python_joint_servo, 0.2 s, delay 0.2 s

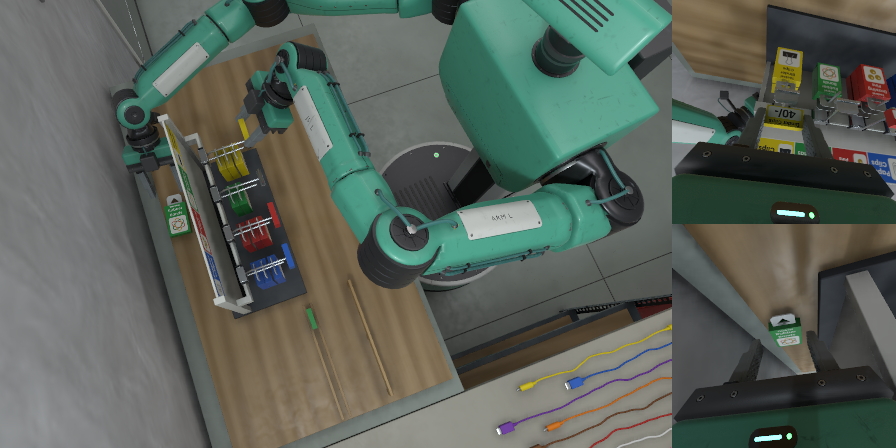R joints 78 33 -86 51 120 -66 108, 795 -241 945, 13 61 -79, -98 20 -1, 59. L joints 108 -8 -98 90 69 -82 -85, 568 -205 1132, 62 -6 -78, 10 100 1, 48. Torso joints 675. Base. Camera 595 251 2051, -11 -21 -97, -90 44 1
right.servo_j([1.365, 0.584, -1.497, 0.882, 2.096, -1.148, 1.880])
right.gripper.move(0.059)
left.servo_j([1.888, -0.139, -1.709, 1.564, 1.208, -1.430, -1.477])
left.gripper.move(0.048)
torso.move(0.675)
base.move(0.000, 0.000, 0.000)

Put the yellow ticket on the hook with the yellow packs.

right.servo_j([1.330, 0.545, -1.492, 0.858, 2.083, -1.116, 1.875])
left.servo_j([1.875, -0.139, -1.719, 1.569, 1.195, -1.419, -1.476])
left.gripper.move(0.043)
